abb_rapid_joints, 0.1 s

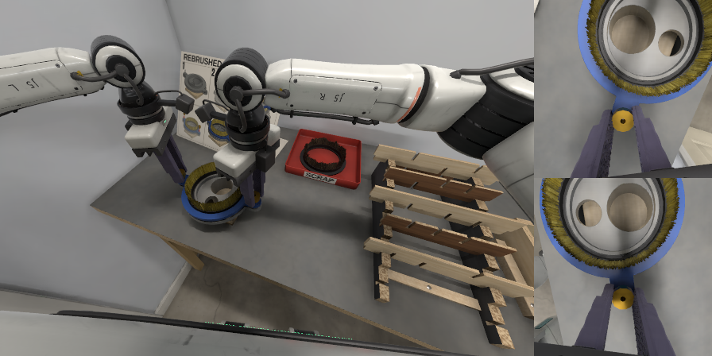R joints 97 3 -88 91 -83 92 28, 390 59 96, 0 0 -100, 86 -50 0, 25. L joints 103 55 -98 106 -82 91 -29, 446 267 95, 0 0 -100, -98 -19 0, 25. Torso joints 340. Base. Head 5 49. Camera 148 7 446, 65 6 -76, 9 -100 0
T_ROB_R: MoveAbsJ [96.6,3.5,-88.1,91.0,-83.4,92.1,28.0], vmax, fine, tool0;
T_ROB_R: g_MoveTo 25.1;
T_ROB_L: MoveAbsJ [103.2,55.3,-97.7,106.0,-82.1,90.9,-28.6], vmax, fine, tool0;
T_ROB_L: g_MoveTo 25.1;
Set_torso [340.1];
Set_base [0.0,0.0,0.0];
Set_head [5.1,49.1];

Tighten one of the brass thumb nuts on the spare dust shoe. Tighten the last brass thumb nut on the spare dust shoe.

T_ROB_R: MoveAbsJ [98.1,3.5,-89.8,91.0,-81.9,90.5,54.8], vmax, fine, tool0;
T_ROB_R: g_MoveTo 0.2;
T_ROB_L: MoveAbsJ [102.0,55.6,-96.2,106.1,-82.7,91.5,-55.7], vmax, fine, tool0;
T_ROB_L: g_MoveTo 0.1;
Set_head [5.0,49.1];
